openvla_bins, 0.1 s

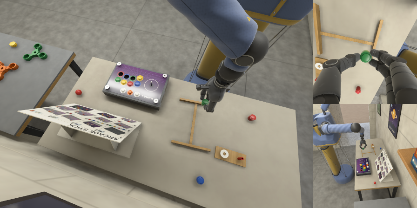R 247 -10 705, 1 40 92, 9 -91 40, 24, tips 0 -23 176, 15 24 178, -15 23 178. Base. Camera 765, -1 -40 -92

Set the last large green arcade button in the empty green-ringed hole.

110 116 133 128 126 123 15 128 128 128 128 128 128 128 128 128 128 128 128
